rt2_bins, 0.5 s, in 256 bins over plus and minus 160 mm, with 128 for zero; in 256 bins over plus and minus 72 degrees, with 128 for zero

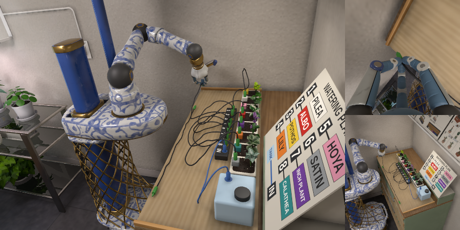R 349 352 111, 0 51 -86, 3 -86 -51, 2, tips 0 -10 146, 8 3 149, -8 2 148. Base. Camera 622 -910 661, -31 81 -50, 95 29 -11

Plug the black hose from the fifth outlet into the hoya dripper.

0 128 127 134 121 128 128 255 128 132 126 124 126 125 132 126 126 128 128 128
